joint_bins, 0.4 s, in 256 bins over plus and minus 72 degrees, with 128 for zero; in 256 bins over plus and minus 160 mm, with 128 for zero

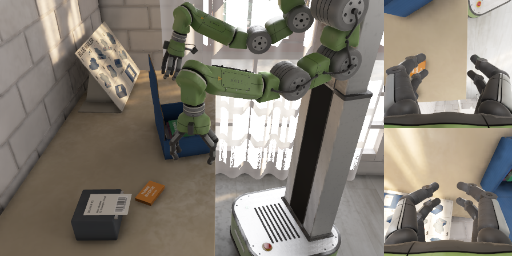R joints 13 -35 82 69 142 122 36, 491 -274 140, 31 1 -95, -1 100 0, 34, tips 18 -25 146, 18 25 146, -18 25 147, -18 -24 147. L joints 7 -13 78 44 52 -138 20, 510 254 112, 1 0 -100, -90 43 -1, 86, tips 19 51 147, 18 -51 146, -18 -51 146, -18 51 147. Torso joints 755. Base. Camera 696 1066 754, -18 -82 -55, -97 23 -2

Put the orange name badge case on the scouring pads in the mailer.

128 127 128 129 128 128 128 69 128 128 128 128 128 128 128 128 128 128 128 128 127 181 83 109 109 151 94 176 128 128 128 128 128 128 128 128 128 128 128 128 128 128 128 128
